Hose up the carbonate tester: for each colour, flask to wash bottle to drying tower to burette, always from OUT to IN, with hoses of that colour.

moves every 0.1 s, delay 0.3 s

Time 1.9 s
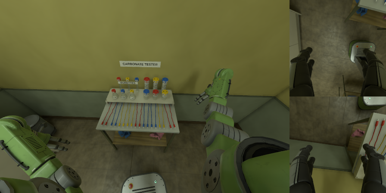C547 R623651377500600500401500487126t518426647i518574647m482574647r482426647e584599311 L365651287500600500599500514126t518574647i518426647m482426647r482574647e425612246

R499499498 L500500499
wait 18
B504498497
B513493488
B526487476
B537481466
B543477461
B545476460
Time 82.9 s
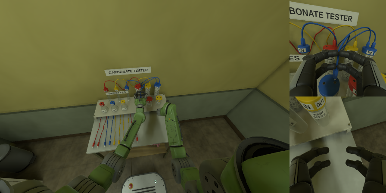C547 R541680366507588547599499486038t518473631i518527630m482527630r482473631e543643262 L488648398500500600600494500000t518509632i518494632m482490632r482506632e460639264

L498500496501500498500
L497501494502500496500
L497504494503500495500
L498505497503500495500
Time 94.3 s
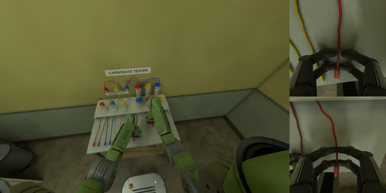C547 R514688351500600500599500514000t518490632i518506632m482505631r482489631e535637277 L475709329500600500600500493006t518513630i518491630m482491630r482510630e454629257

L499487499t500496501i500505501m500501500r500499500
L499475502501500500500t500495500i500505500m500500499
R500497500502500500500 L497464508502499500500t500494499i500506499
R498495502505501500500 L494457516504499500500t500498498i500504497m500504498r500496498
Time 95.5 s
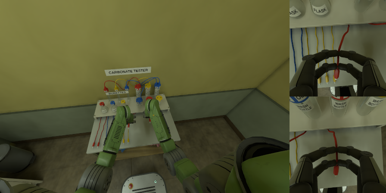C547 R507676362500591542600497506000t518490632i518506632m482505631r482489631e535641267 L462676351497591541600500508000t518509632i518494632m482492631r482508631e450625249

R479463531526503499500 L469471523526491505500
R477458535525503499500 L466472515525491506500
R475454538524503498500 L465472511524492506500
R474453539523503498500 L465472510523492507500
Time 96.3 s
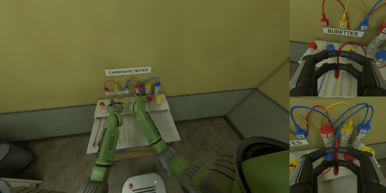C547 R489642391509541591600494492000t518490632i518506632m482505631r482489631e525639273 L435651369471541586595500532000t518509632i518494632m482492631r482508631e448634239

R486485543517499498500 L484493507512497505500
R489492541515499498500 L488498506509499504500
R493496534511499499500 L491500505507500503500
R495498525508499499500 L493500504506500503500
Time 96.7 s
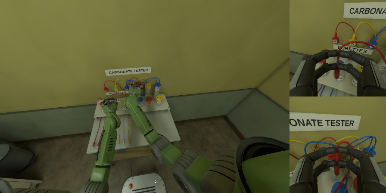C547 R481630409512514598599493489000t518490632i518506632m482505631r482490631e517632285 L425645373462519591592500538000t518509632i518494632m482492631r482508631e447638239

R498499516505500499500 L495499502505500502500
R500499508503500499500 L497499501504500501500
R501498503502500500500 L498499500503500501500
R502499501 L499499500
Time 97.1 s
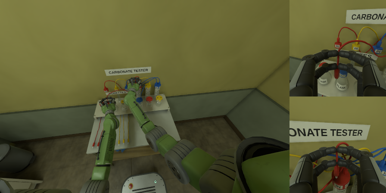C547 R477629420511502599599493489000t518490632i518506632m482505631r482489631e513626293 L421645375462510592592501538000t518509632i518494632m482492631r482508631e447640240

hold
hold
hold
R501498498506499499500
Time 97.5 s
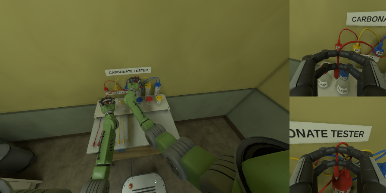C547 R477629422511500599599493489000t518490632i518506632m482505631r482489631e512625294 L421645376462507592592500538000t518509632i518494632m482492631r482508631e447641240

R501498497511499497500
R500498498511499497500
R500498499508499498500
R500498499505499499500
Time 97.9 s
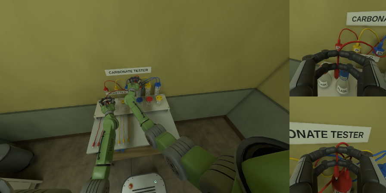C547 R477628421510493599599492489000t518490632i518506632m482505631r482489631e513626294 L421645376462507592592500538000t518509632i518494632m482492631r482508631e447641240

hold
hold
hold
hold
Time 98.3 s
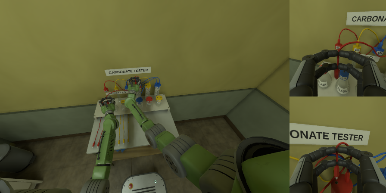C547 R477628421509485598599491490000t518490632i518506632m482505631r482489631e512625295 L421645376462507592592500538000t518509632i518494632m482492631r482508631e447641240

hold
R501498498
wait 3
R501500497
R501502495
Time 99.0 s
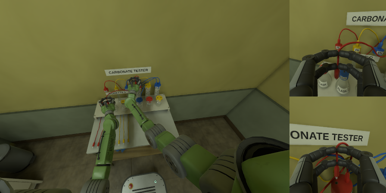C547 R477627421509485598599491490000t518490632i518506632m482505631r482489631e513626295 L421645376462507592592500538000t518509632i518494632m482492631r482508631e447641240

R502505495
R502506497
R502507501
R502506503
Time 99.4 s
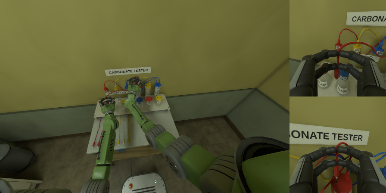C547 R477629420509485598599491490000t518490632i518506632m482505631r482489631e513626294 L421645376462507592592500538000t518509632i518494632m482492631r482508631e447641240

R502506504
R502506502
R501506500499500501500
R501506497
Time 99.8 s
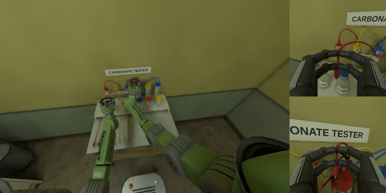C547 R477631421509484598599491490000t518490632i518506632m482505631r482490631e512625295 L421645376462507592592500538000t518509632i518494632m482492631r482508631e447641240

hold
R502506498
hold
hold
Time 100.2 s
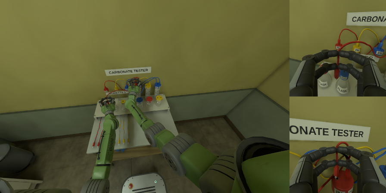C547 R477632421509485598599492490000t518490632i518506632m482505631r482490631e512624296 L420645376462507592592500538000t518509632i518494632m482492631r482508631e447641241

R501502498
R501499498 L501499500
R501496498
R501494497
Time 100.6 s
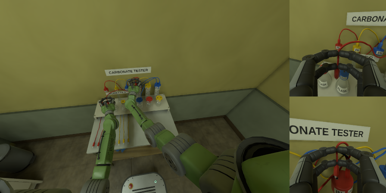C547 R477632421509485598599492490000t518490632i518506632m482505631r482490631e512625296 L420645376462507592592500538000t518509632i518494632m482492631r482508631e447641241

R501495496i500490494m500491495r500510495
R501496496
hold
R501498498i500489493m500491494
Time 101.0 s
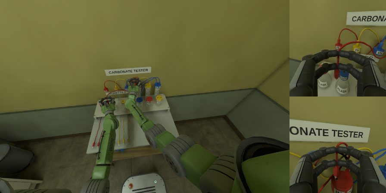C547 R477630420509486599599492490000t518490632i518506632m482505631r482489631e513626294 L421645376462507592592500538000t518509632i518494632m482492631r482508631e447641240

hold
hold
Rm500490494r500511494
hold
